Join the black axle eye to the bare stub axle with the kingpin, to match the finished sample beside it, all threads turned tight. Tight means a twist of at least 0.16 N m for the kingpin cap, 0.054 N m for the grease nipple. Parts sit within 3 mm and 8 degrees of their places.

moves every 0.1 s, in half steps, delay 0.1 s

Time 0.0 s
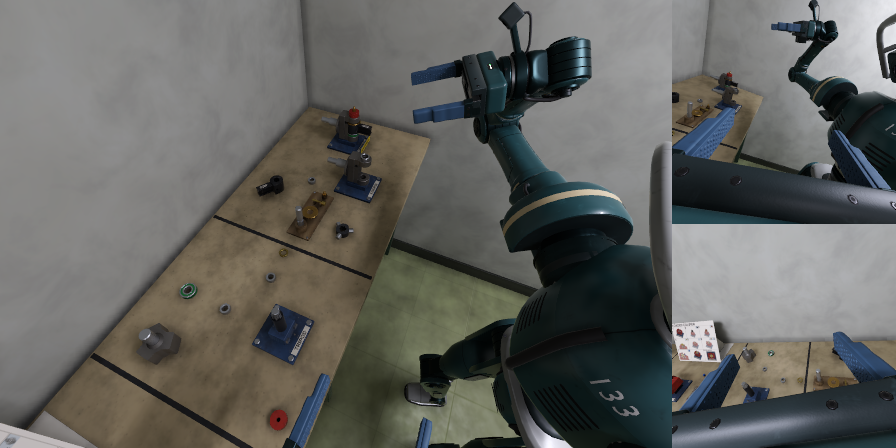C553 R532571371405530511512502599110e598611411 L511599263540507591591486461110e536647184

hold
R500506500 L500506500
R500520500e498520499 L500520500e500520500
R500536500e502536501 L500538500e500538500
R500546500e502546501 L500548500e500546500
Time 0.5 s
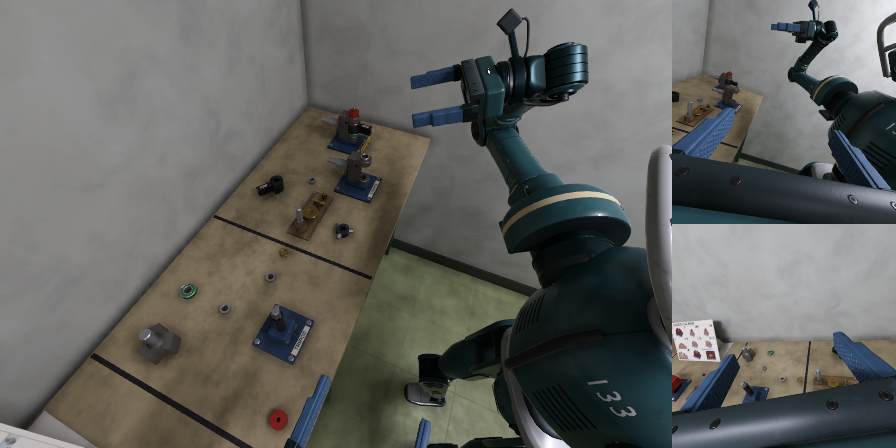C553 R532576371405530511512502599110e598616411 L511604263540507591591486461110e536651184

R500546500e498546499 L500546500e500544500
R500540500e502540501 L500538500e497540501
R500524500e506522500 L500524500e496526501
hold
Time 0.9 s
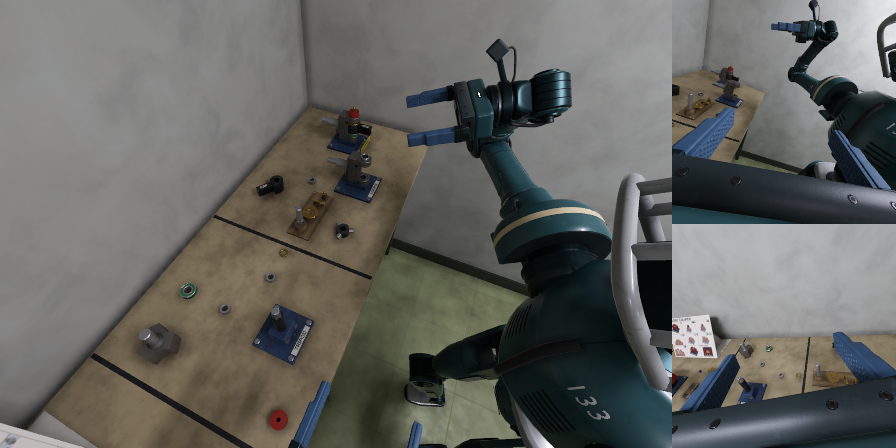C553 R532583371405530511512502599110e597623411 L511611263540507591591486461110e536658184

hold
hold
hold
hold
B500499498
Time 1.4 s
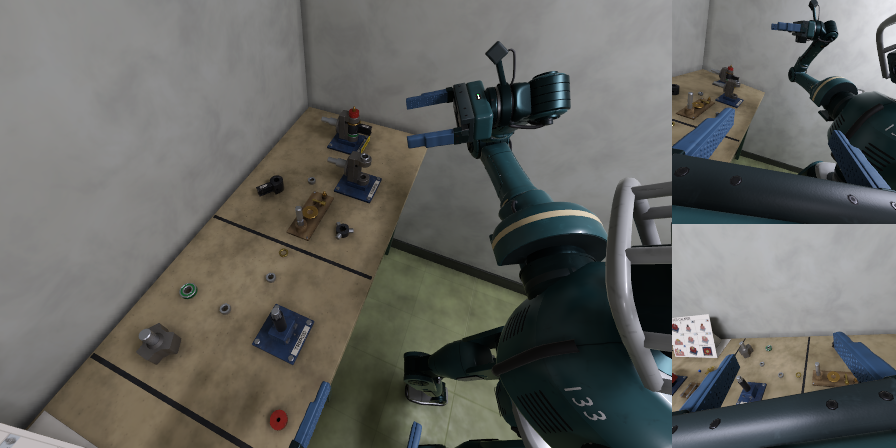C553 R532583371405530511512502599110e598624411 L511611263540507591591486461110e536659184

B501497491
B503493480
L499500502 B504490469
B505486458
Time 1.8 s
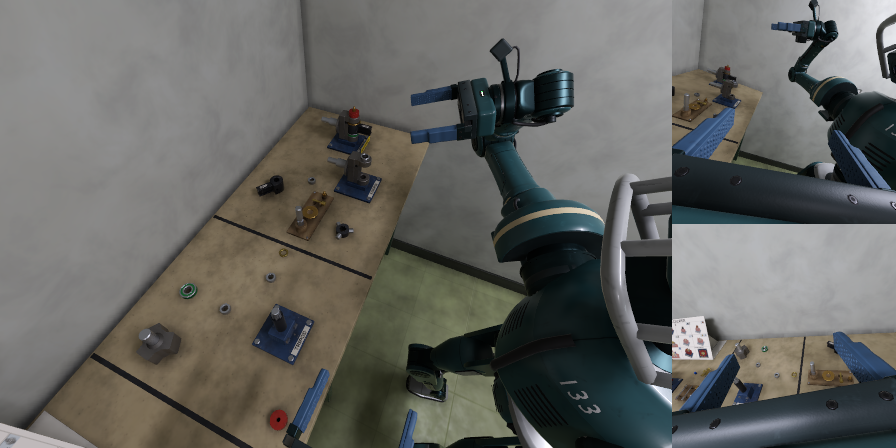C553 R536583375406530515516502599110e601624413 L510611268544507590589486458110e533659187

B506483449
B507480441
B508478435
B509475428
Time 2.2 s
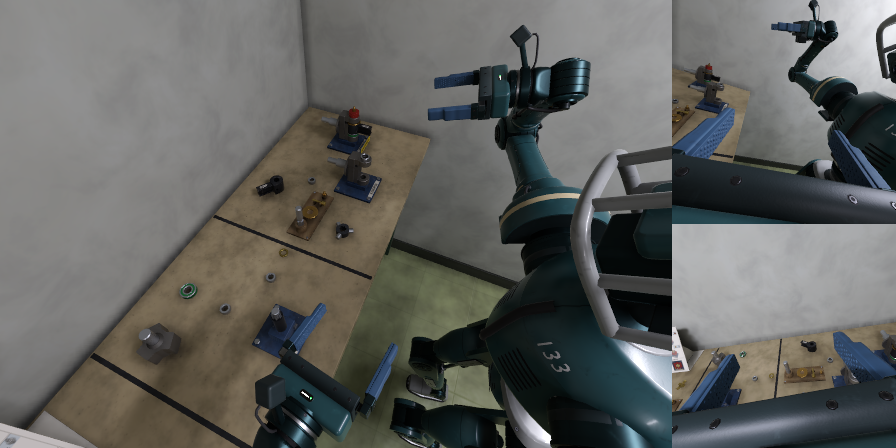C553 R552583396410530532534502594110e625624421 L508612295559507580580486442110e515659213

B509474423
B509473419
B509472418
B509472418
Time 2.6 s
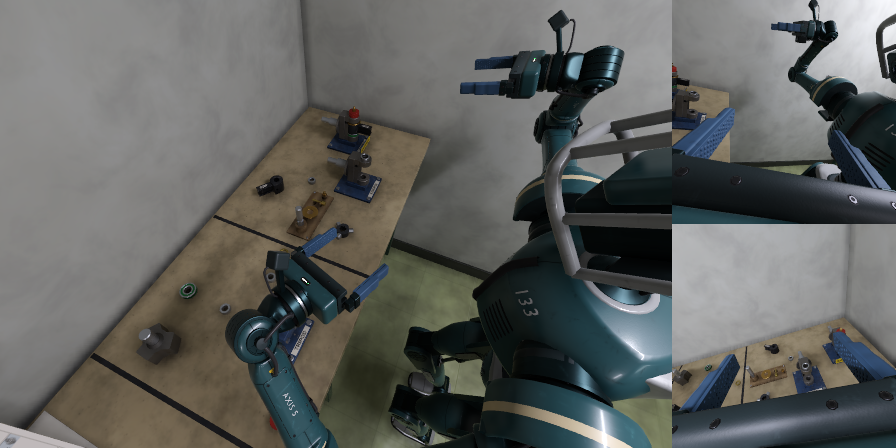C553 R579583417420530552554502584110e656624425 L513611330576507564565486425110e500659248

B509473420
B509474423
B509475426
B508477431
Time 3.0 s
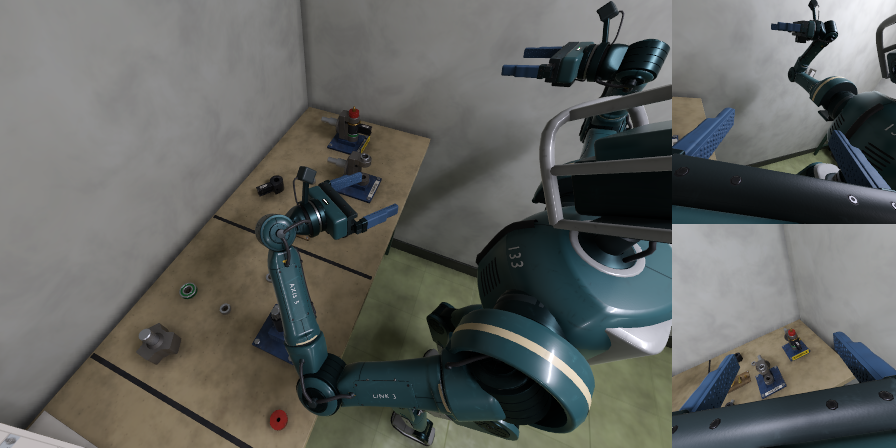C553 R610584432433530568572502569110e686624422 L525611362589507545546486412110e494659285

B507479438
B506482447
B505485456
B505489465
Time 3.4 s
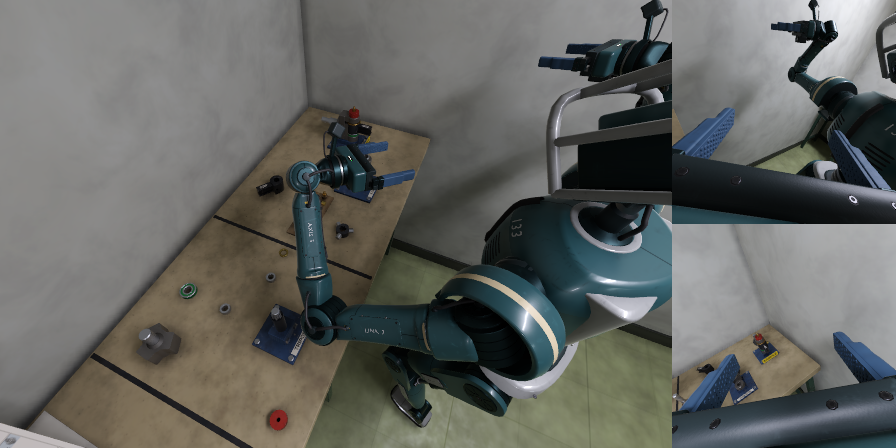C553 R633584438445530578582502557110e707624416 L538611383595507530531486406110e495659312

B504492475
B502496487
hold
hold
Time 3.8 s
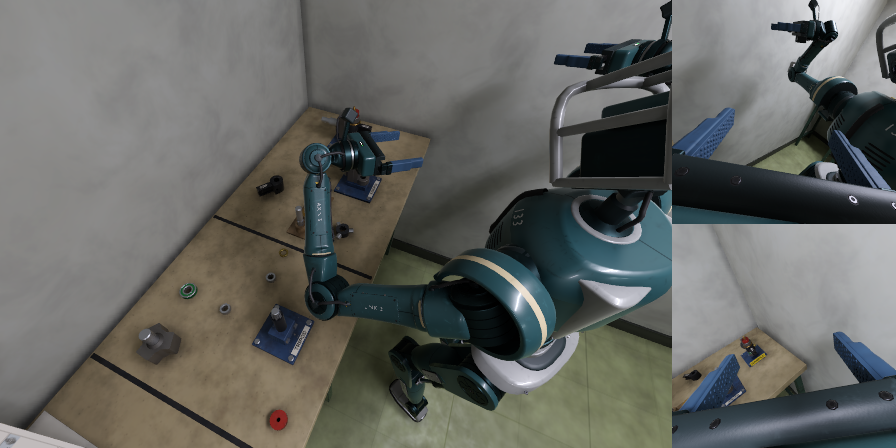C553 R640584439449530581585502552110e713624413 L543611389596507526526486405110e496659319

hold
hold
hold
hold
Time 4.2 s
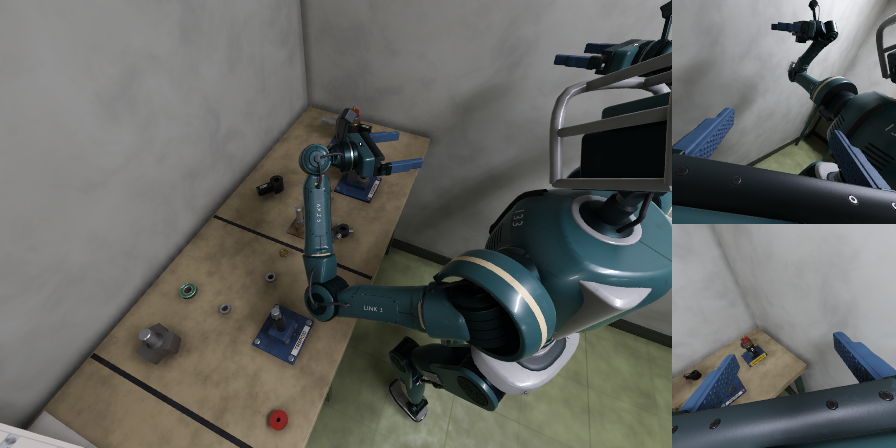C553 R640584439449530581585502553110e712624413 L542611388596507526527486405110e496659319

hold
L485508518486488504500
L468518538470476507495
L449528552457464509500
L434538558450454511492
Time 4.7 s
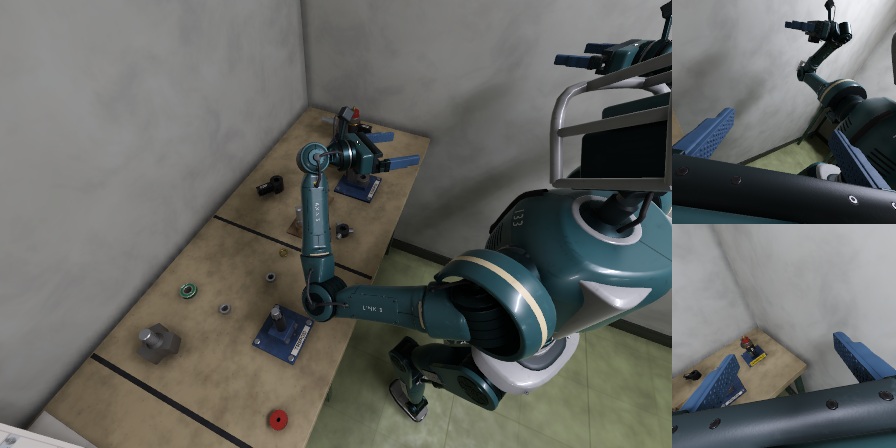C553 R640584439449530581585502553110e713624413 L538614393593514535538473411105e493655317

L423544554448450510500
L413550545448448510496
L406556536451444509500
L399560525453442509496
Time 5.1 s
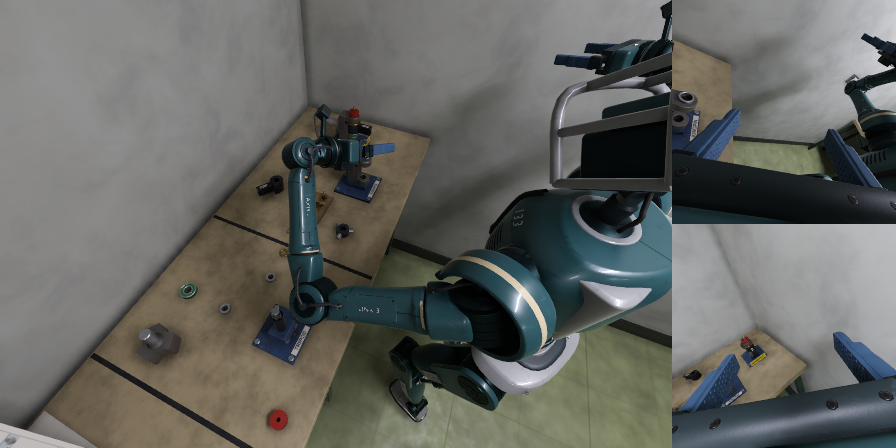C553 R640584439449530581585502553110e713624413 L524622403577534554563451440097e489648313

L392564512454442510500
L387568502456442511496
L383572490459440509500
L382574479463440511495
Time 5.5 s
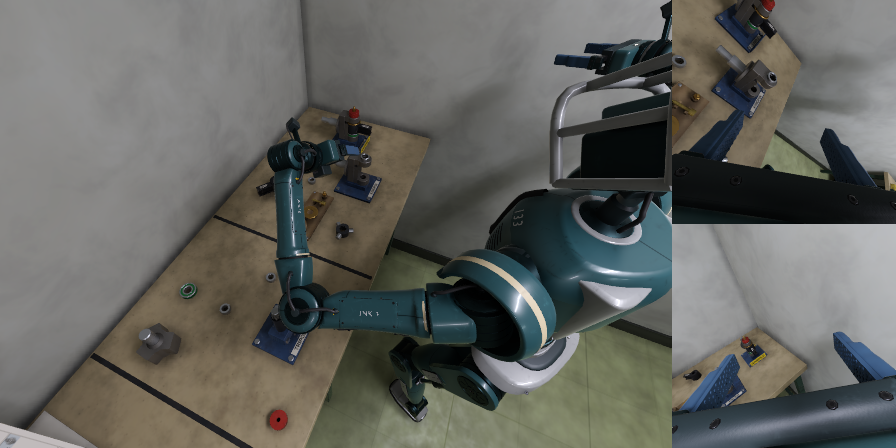C553 R640584439449530581585502553110e713624413 L501636406548559565582444490089e485641306

L384574467466442512500
L387574460470444513496
L388574452472446514500
L390572446476446515495
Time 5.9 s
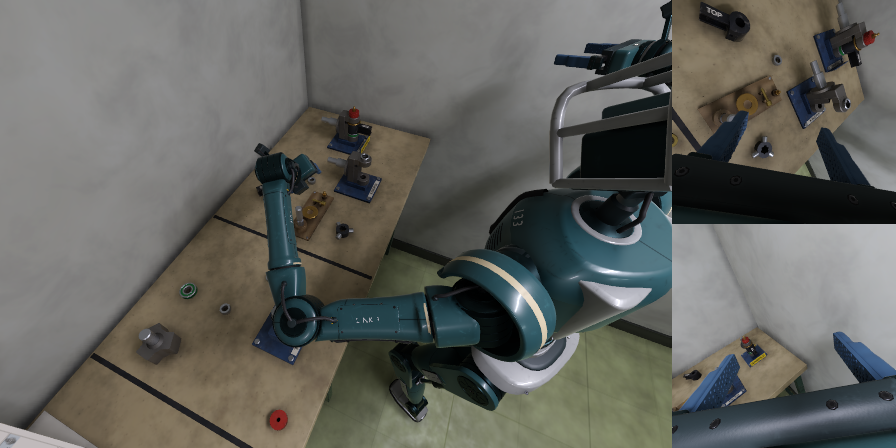C553 R640584439449530581585502553110e713624413 L474653399512579560578455543080e484637297

L393568441480448516500
L395566435481450519500
L397566429483452520500
L400564426485452520500
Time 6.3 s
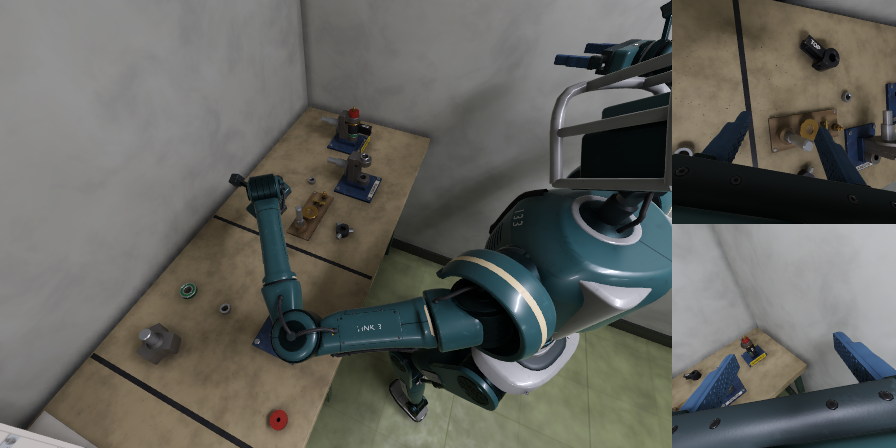C553 R640584439449530581585502553110e713624413 L451668386481587546560473575075e484638290

L402560421486454523500
L405556417487456525500
L407554412489456528500
L411550409490458530500
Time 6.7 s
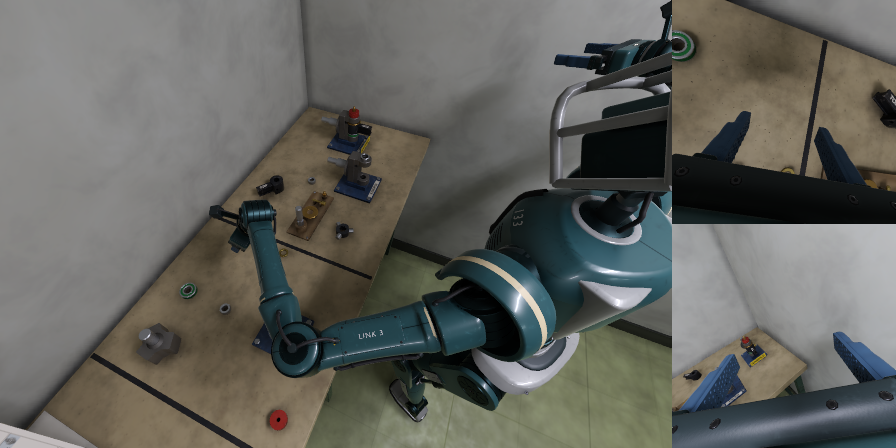C553 R640584439449530581585502553110e713624413 L433679371458586530538487592075e485638285

L412546405491460533500
L419540409494464532500
L434530425495472528500
L455518445497480522500
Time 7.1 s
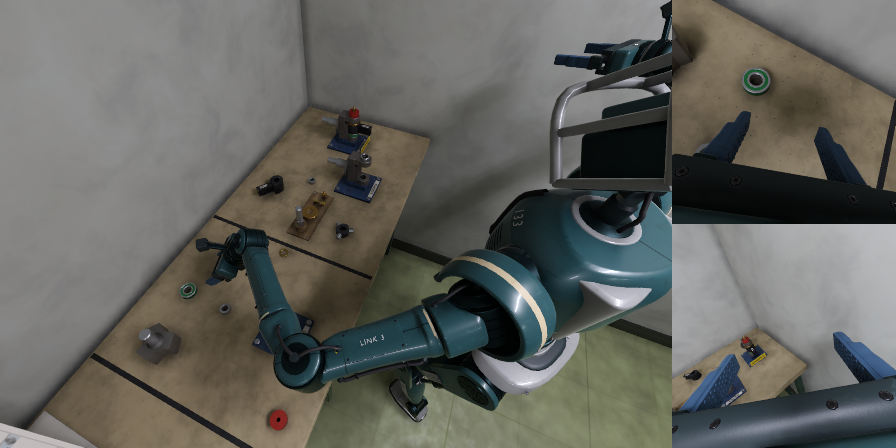C553 R640584439449530581585502553110e713624413 L415689352434575509511498599075e487641281

L478508471
hold
L500500500500500500500
hold
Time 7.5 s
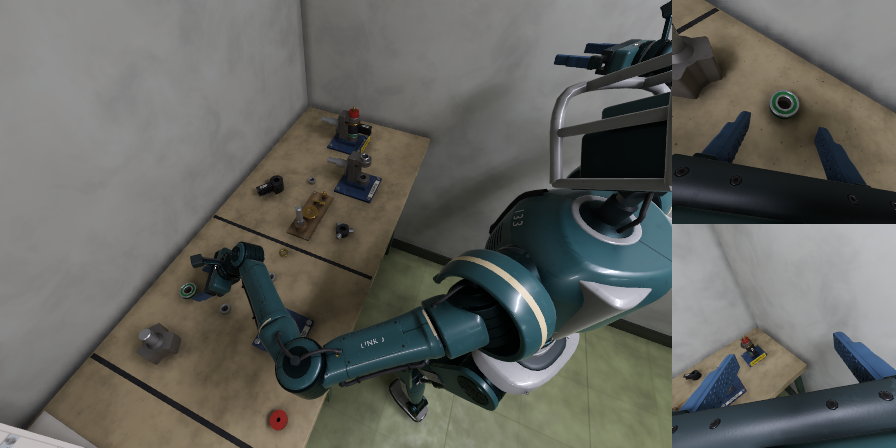C553 R640584439449530581585502553110e713624413 L409692344427568502502500600075e487642279

L497502501
L483508501499500502500
L466516501499500502496
L454526499
L452528499501500503494
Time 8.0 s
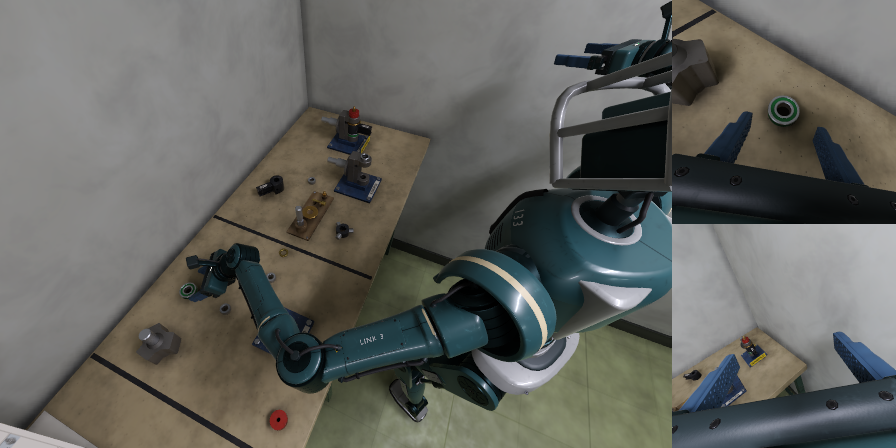C553 R640584439449530581585502553110e713624413 L404694344426568501502500600071e487643282

L458526499
L468524500
L478520501
L485514501
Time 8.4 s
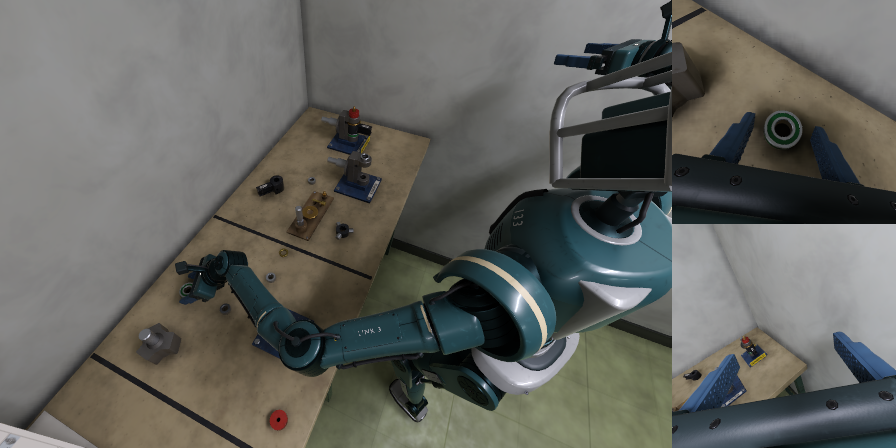C553 R640584439449530581585502553110e713624413 L396700344426567502502500600066e487646289

hold
hold
L500500500
L500500500500500500460
L500500500500500500460
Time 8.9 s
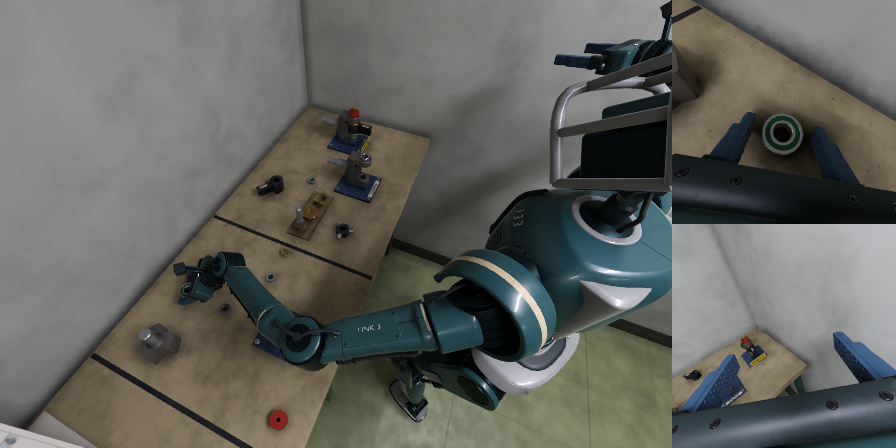C553 R640584439449530581585502553110e713624413 L394701344426567502502500600066e487647291

L500500500500500500460
L500500500500500500460
L500500500500500500460
L500500500500500500490
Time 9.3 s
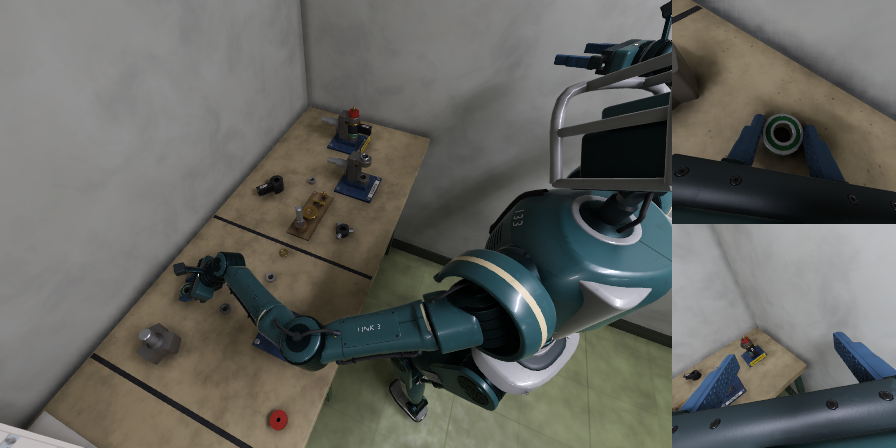C553 R640584439449530581585502553110e713624413 L394701344426567502502500600045e487647291

L500500500500500500490
L500500500500500500490
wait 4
L506476502
L515452505500502500500
L543438517500506500500
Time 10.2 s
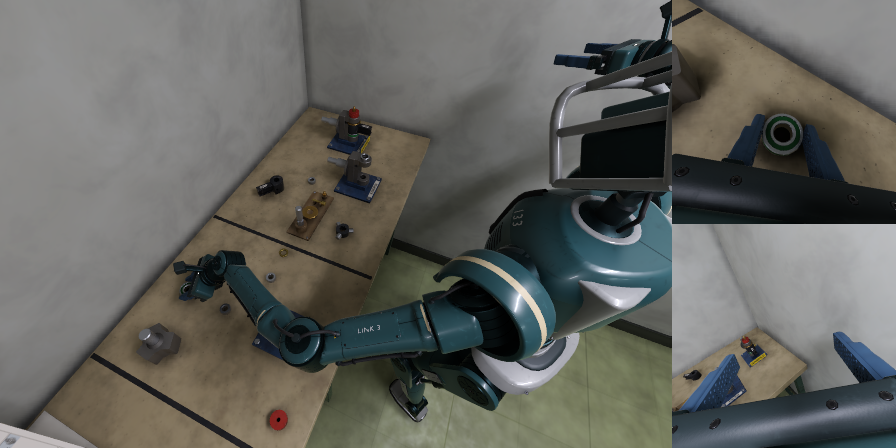C553 R640584439449530581585502553110e713624413 L396696345426567502503500600045e487645289

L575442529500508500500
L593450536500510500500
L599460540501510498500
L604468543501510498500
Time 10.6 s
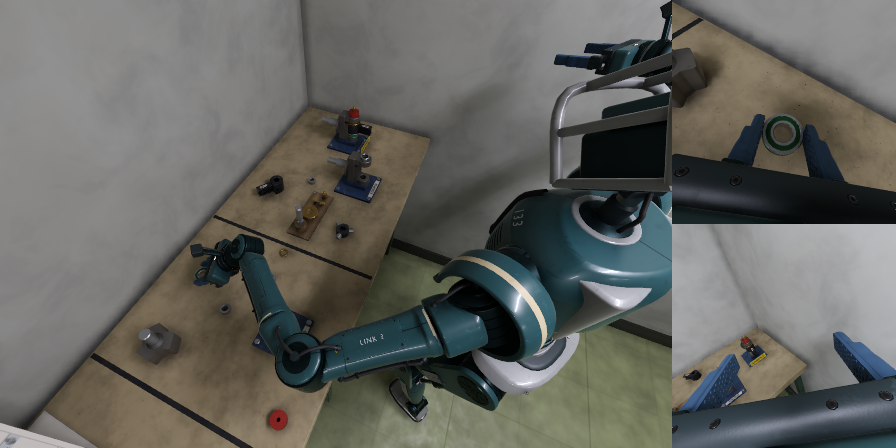C553 R640584439449530581585502553110e713624413 L414686351426567507509500600045e487641280

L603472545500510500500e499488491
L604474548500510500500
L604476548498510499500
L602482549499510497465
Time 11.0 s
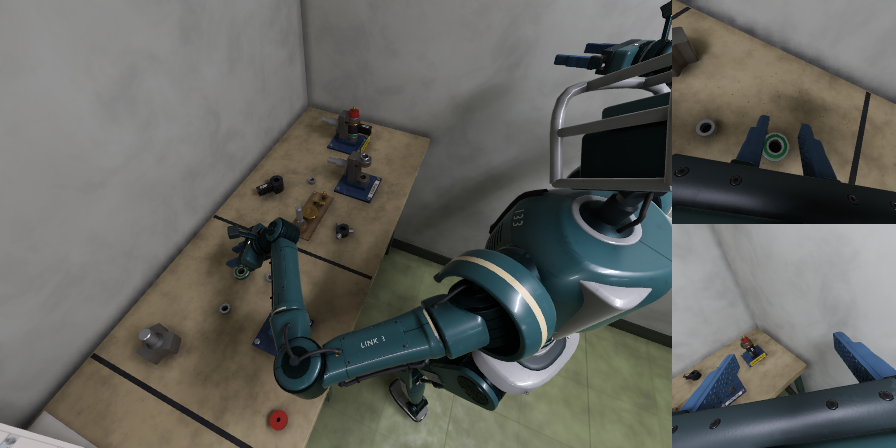C553 R640584439449530581585502553110e713624413 L433680360427567512516499599035e487640279

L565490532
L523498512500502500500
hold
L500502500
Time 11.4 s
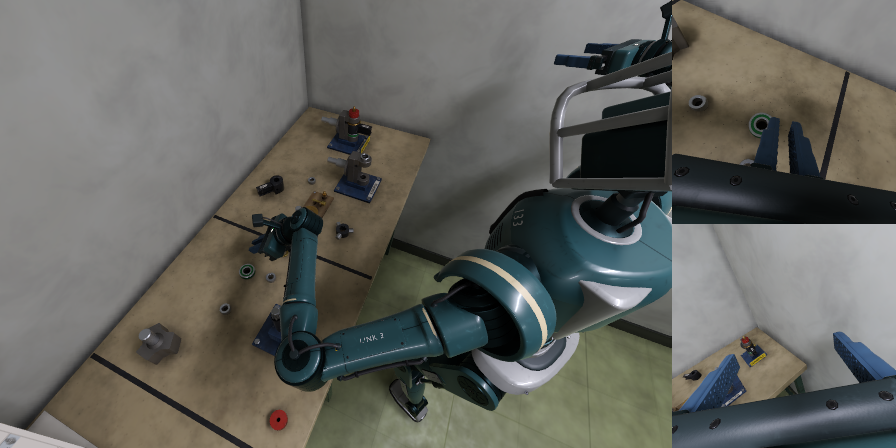C553 R640584439449530581585502553110e713624413 L444678365427567514519500598004e487641282

hold
L500502500500498500521
L499510496500490500500
L501522492499482497540
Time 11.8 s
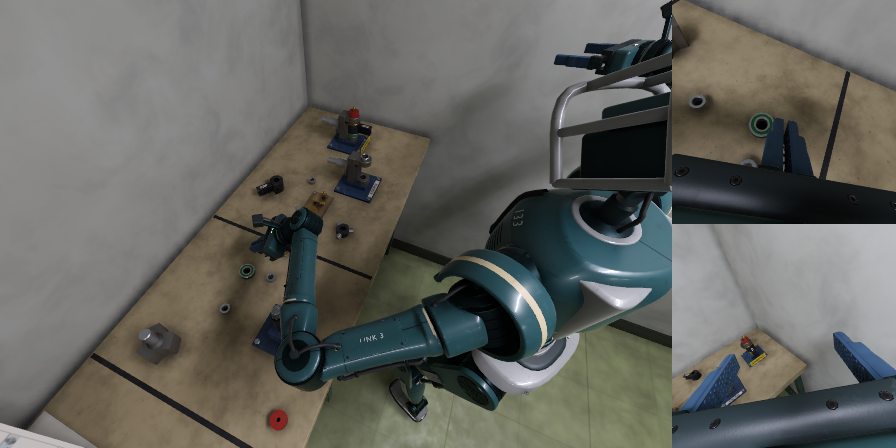C553 R640584439449530581585502553110e713624413 L444679365427567514518500598008e487641282

L501532490499474497540
L502536488499468497540
L504538487499466496540
L504536489501468496534
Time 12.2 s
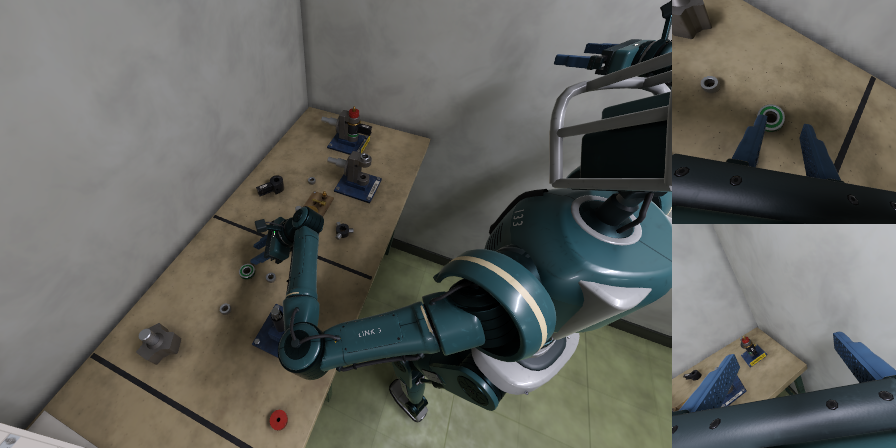C553 R640584439449530581585502553110e713624413 L444686363428569499498500600044e487646287

L503530491501474498500
L503520492501482498500e500504519
L501510496e499498510
Le499496504
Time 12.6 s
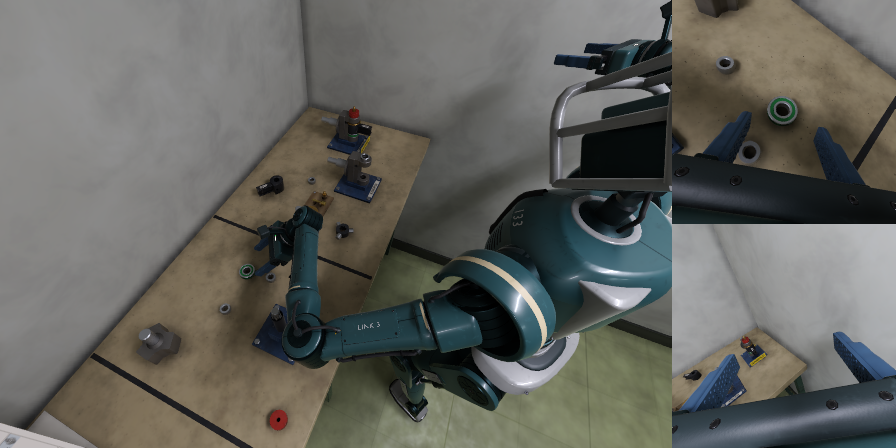C553 R640584439449530581585502553110e713624413 L445691361430570487481500598074e488649293

L500500500500500500500
hold
L494504498
L476518496
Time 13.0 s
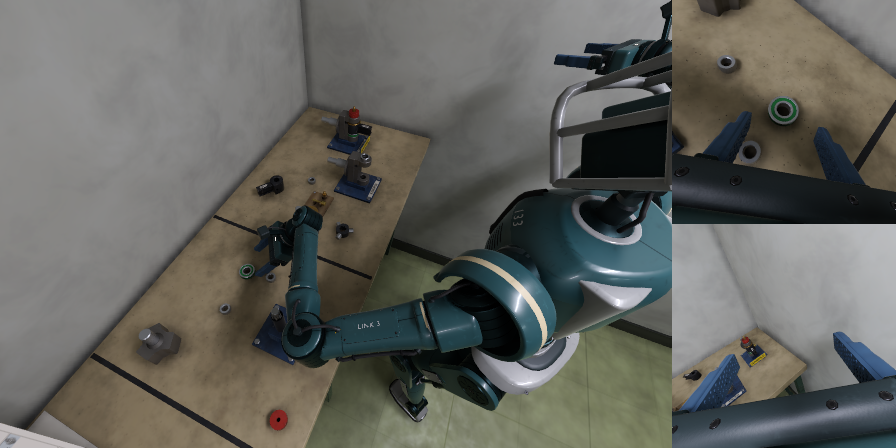C553 R640584439449530581585502553110e712624413 L444691361430570487481500598074e488649293

L461532491501500503493
L456538492
L461536491500500500496
L472526495
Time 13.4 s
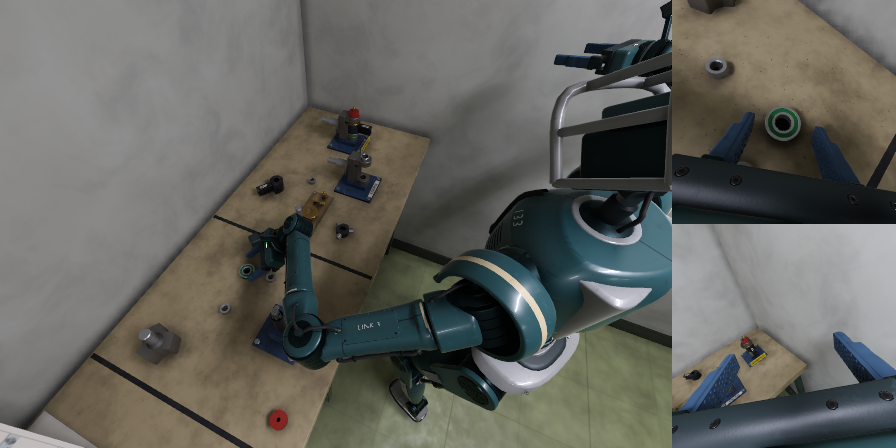C553 R640584439449530581585502553110e712624413 L436699359430570487481499598066e488650293

L482516496
L492508499
hold
hold
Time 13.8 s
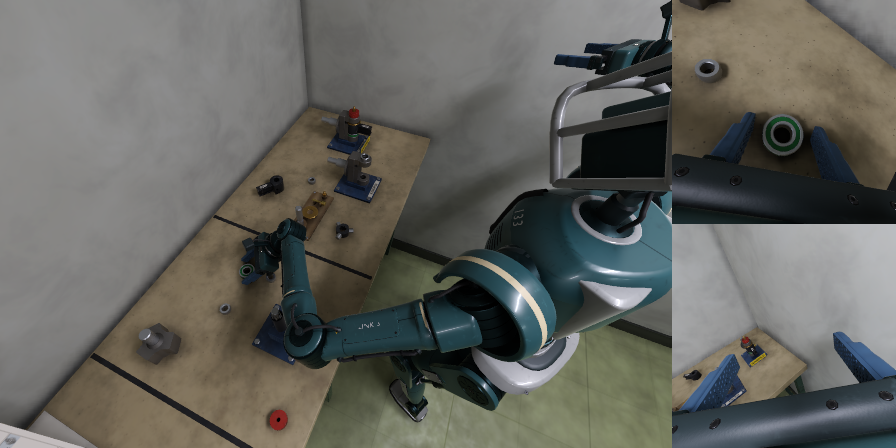C553 R640584439449530581585502553110e712624413 L433701359430570487481499598066e488651293

L500500500500500500460
L500500500500500500460
L500500500500500500460
L500500500500500500460
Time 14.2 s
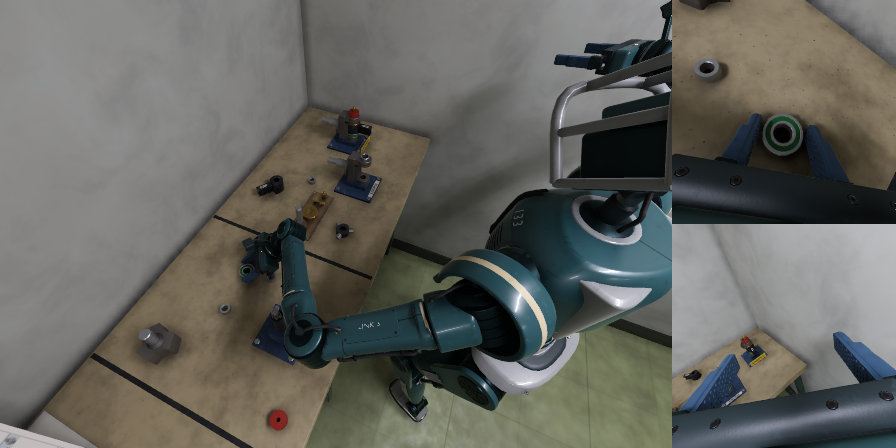C553 R640584439449530581585502553110e712624413 L433701359430570487481499598046e488651293

L500500500500500500490
L500500500500500500490
L500500500500500500490
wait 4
L504478501500502500500
L513456504500504500500
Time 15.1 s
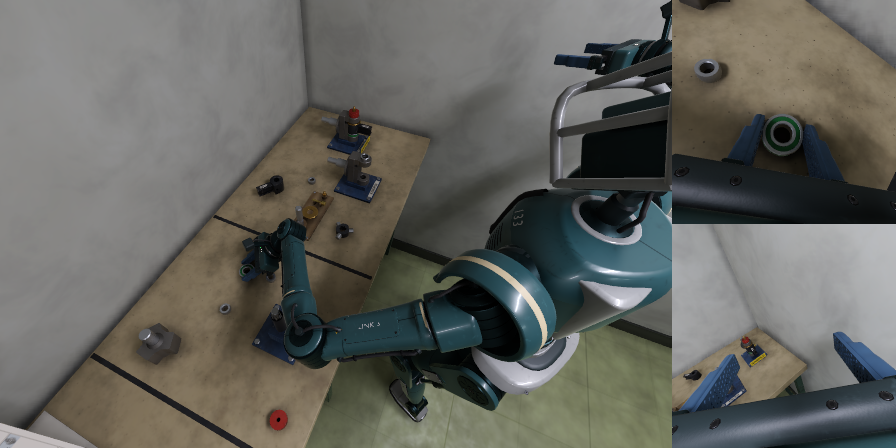C553 R640584439449530581585502553110e712624413 L434701359430570487481500598045e488651293

L541446516500510500500
L573456529500514500500
L592468540500516500500
L599480544500516500500e497498520
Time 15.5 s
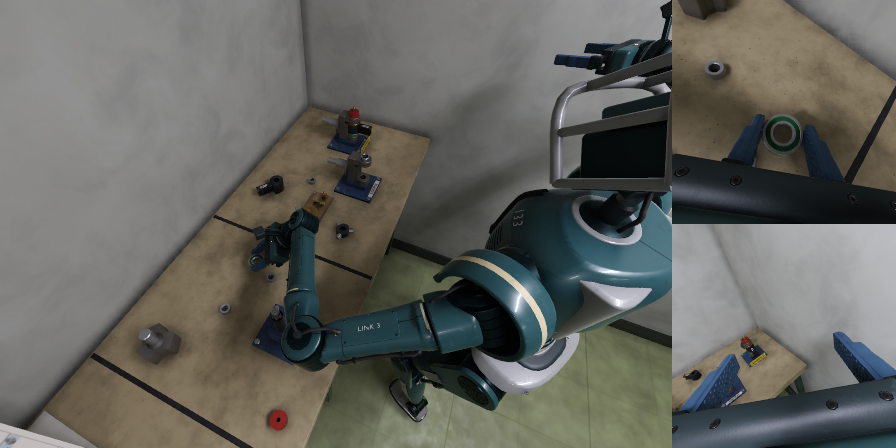C553 R640583439449530581585502553110e712624413 L444691363429570493489499599045e487648292

L602488547500518500500e494486532
L600490547500518500500e492476542
L600492548500518500500e493472552
L600494553500518500500e495470564
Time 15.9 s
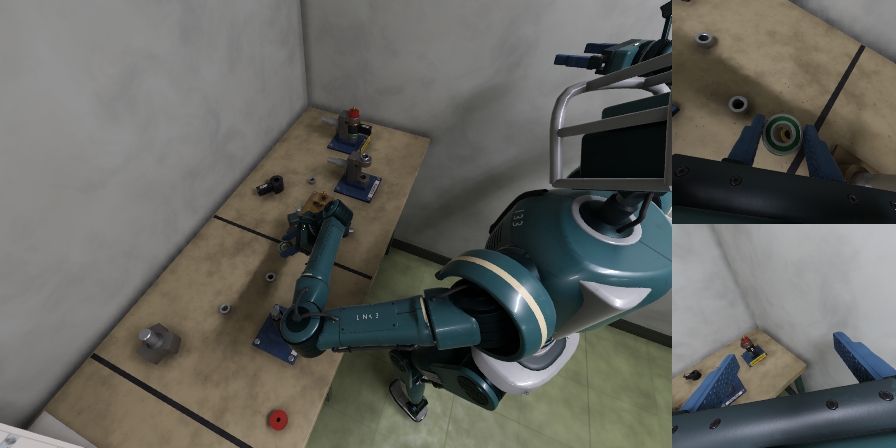C553 R640583439449530581585502553110e713624413 L468688374429570503504499600045e486644300

L600494555500516500500e500470574
L597492556498516499500e505468580
L597494558499518497500e511462586
L596494560501518498500e518458591
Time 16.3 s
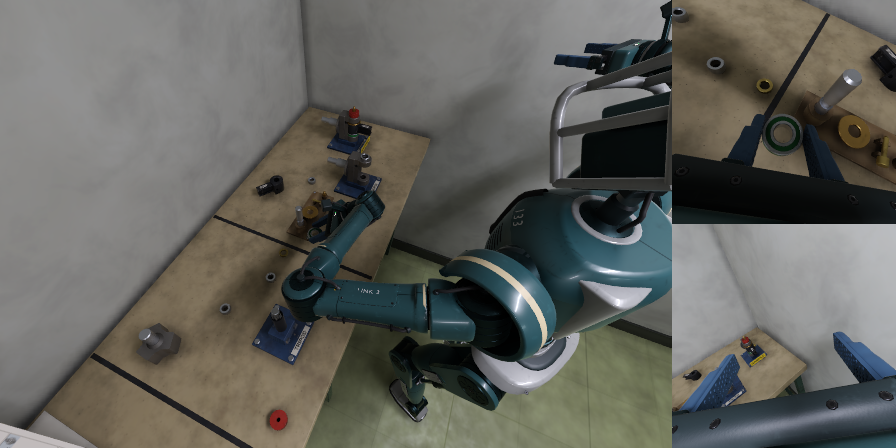C553 R640584439449530581585502552110e712624413 L486687384429570510514500599045e486640312

L595492562500518500500e527454596
L592490565500518500500e538450599
L591490569500518500500e544440595
L588490570501518498500e554452590
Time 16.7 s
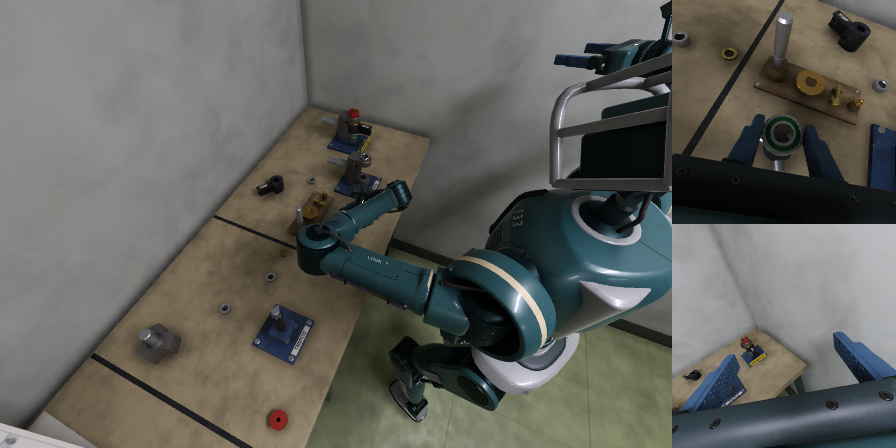C553 R640583439449530581585502553110e713624413 L506686398431570519527500596045e491630332

L588488572501516498500e556474578
L584488575500516500500
L583488579500518500500
L578486581500518500500
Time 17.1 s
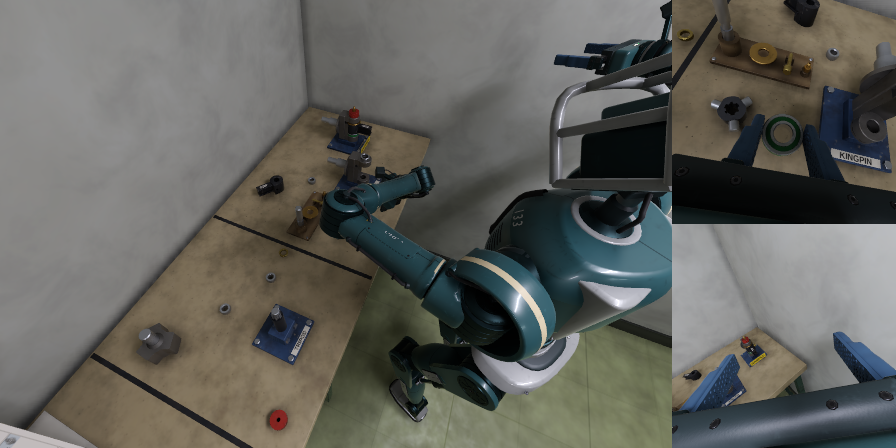C553 R640584439449530581585502553110e713624413 L526683415435570528540500592045e507624353

L575486584500518500500
L569486582500518500500
L557488570501516498500
L538490551501512498500
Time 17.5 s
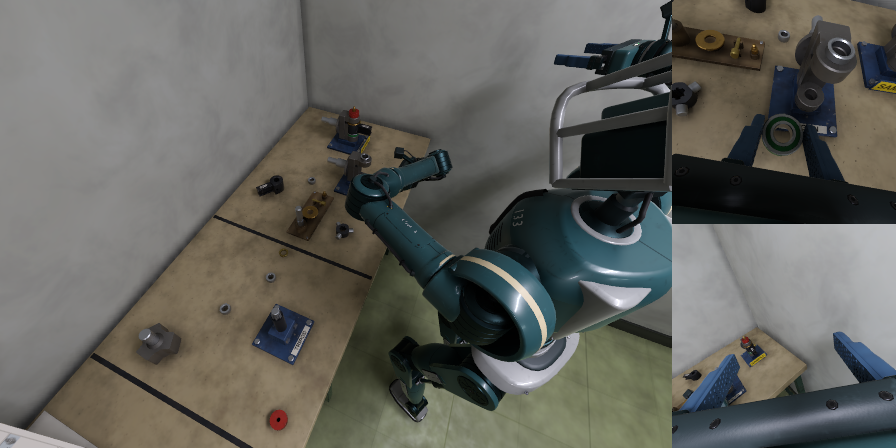C553 R640584439449530581585502552110e713624413 L539681430438571535550501587045e517624362

L518494527
L505498510
hold
hold
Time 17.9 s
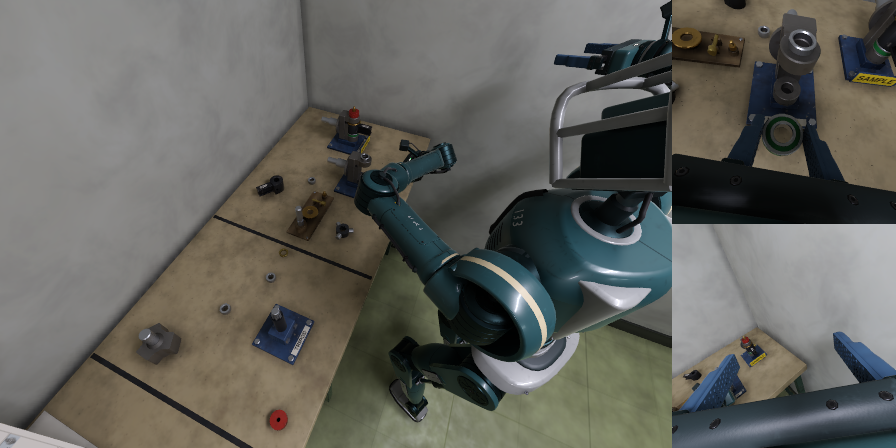C553 R640584439449530581585502553110e713624413 L543680436440571537553500585045e523624365

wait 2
L484508511
L466518525
L453526533
L450526536503500499500
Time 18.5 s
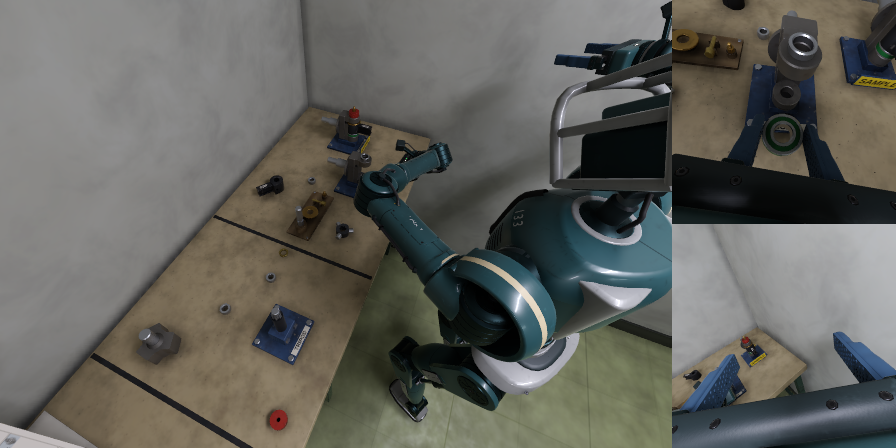C553 R640584439449530581585502553110e713624413 L538683439440571537553500585045e522626364

L454522531
L460516525
L463508521
L465506518
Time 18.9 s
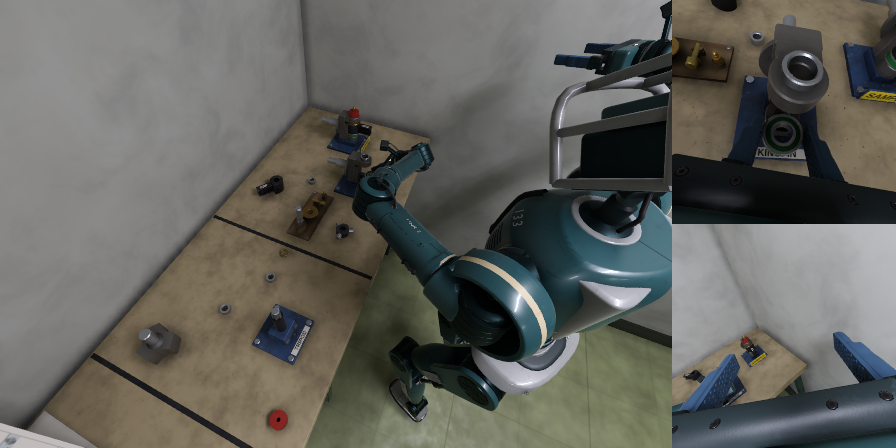C553 R640584439449530581585502553110e713624413 L529687445441571538553499585045e521628364

L473506512
L485508508
hold
L497504501
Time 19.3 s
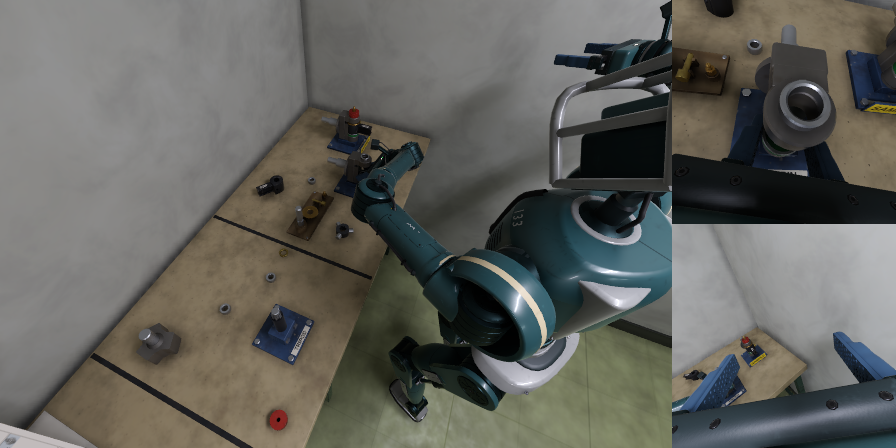C553 R640583439449530581585502553110e713624413 L524688447441571538553499585045e521629364

L497504501500498500500
hold
hold
L500500500500500500500
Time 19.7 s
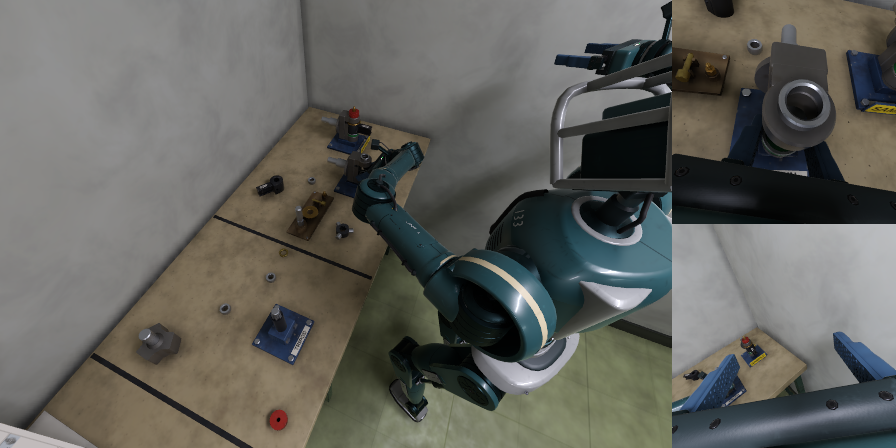C553 R640583439449530581585502553110e713624413 L524688448440571537553499585045e521629364

hold
hold
hold
L499500502500500500515
hold
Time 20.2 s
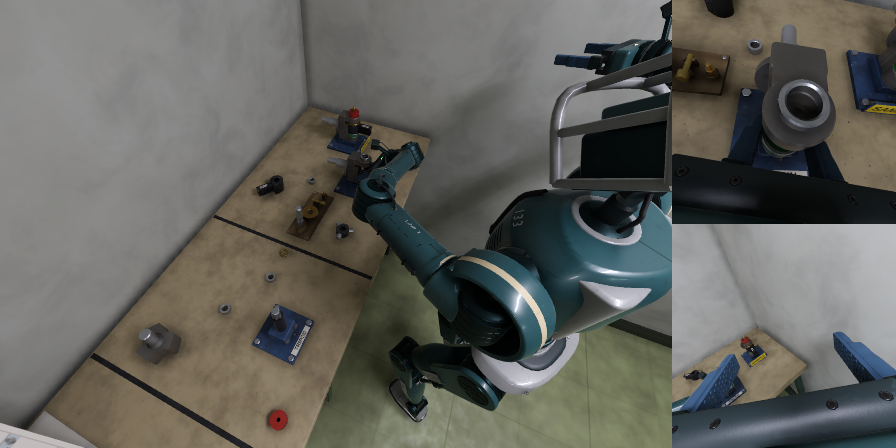C553 R640584439449530581585502553110e713624413 L524688448440571537553500585047e521629364

hold
hold
L503500499
L516498489
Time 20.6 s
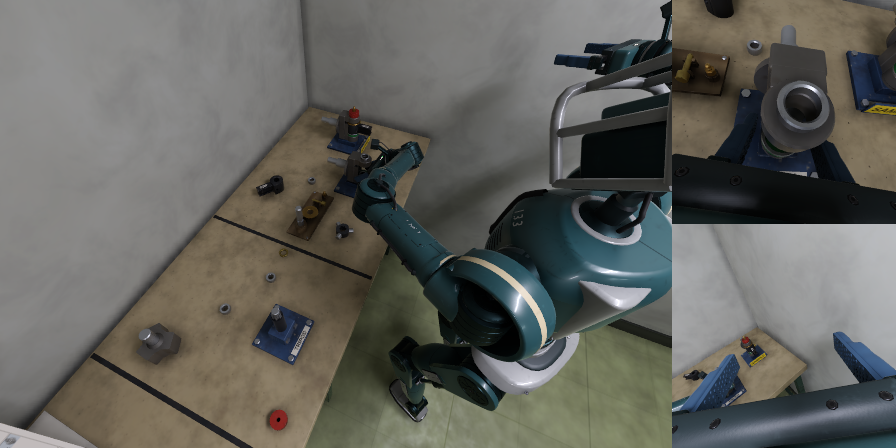C553 R640584439449530581585502553110e713624413 L524688448440571537553500585060e521629364

L533496477501500498500
L548490465499506497500
L555488457497514495500
L534488448494524492500
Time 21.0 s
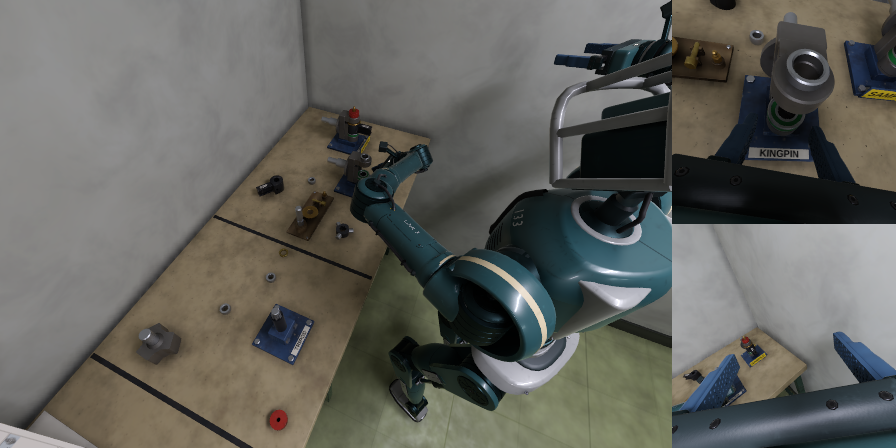C553 R640584439449530581585502553110e713624413 L532687442442572539555499583060e520628363

L498490442489532488500
L453492440486542487500
L419492441482552485500
L398490447478558484500
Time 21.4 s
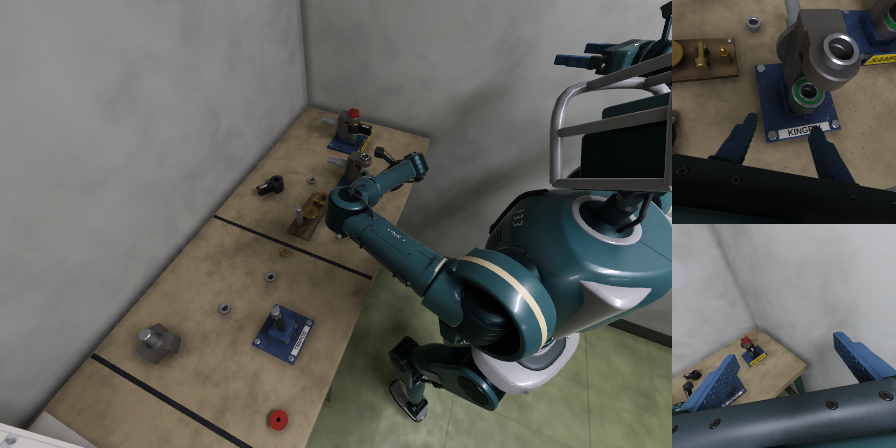C553 R640584439449530581585502553110e712624413 L526684429463580547578500562060e500623346

Re499500502 L391490453477560486500e425470386
L390488463476558490500e449474407
L390488469475558492500
L390486476477558494500
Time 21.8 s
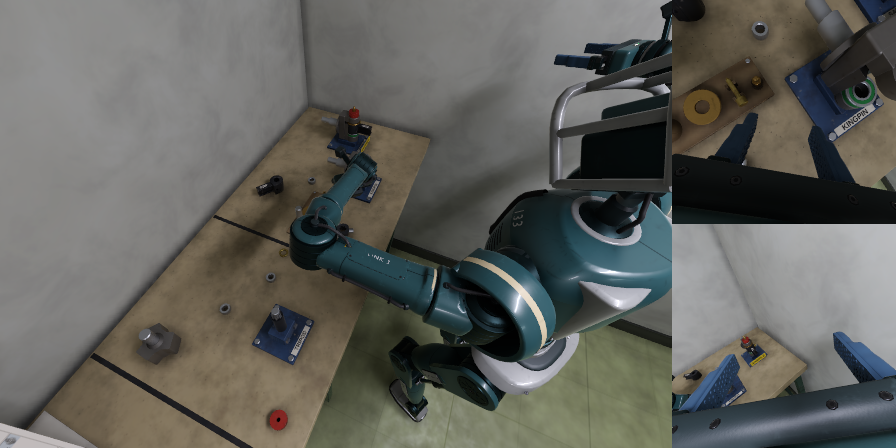C553 R640584439449530581585502553110e712624414 L506682421487589543596500530060e489619329

L388486477475558498500
L391486484477556501500
L398488495476554502500
L406488502480548504500
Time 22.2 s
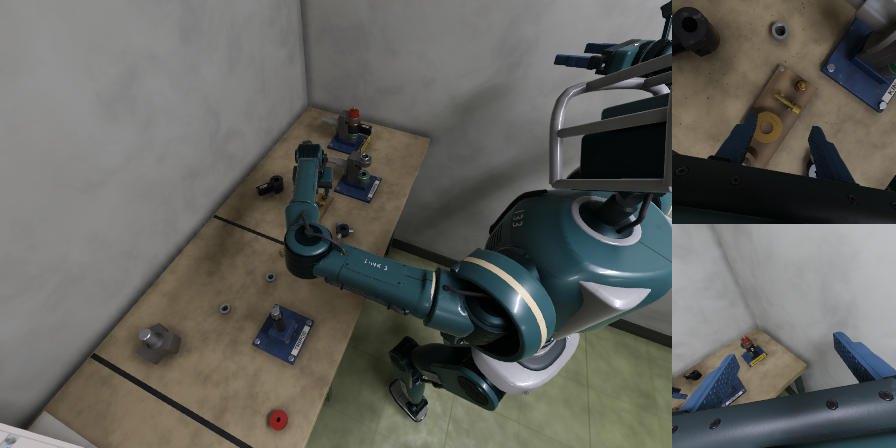C553 R640583439449530581585502553110e712624414 L480679417504596527599500485060e489619328

L424490506484540505500
L447494506490528505500
L475496504
hold
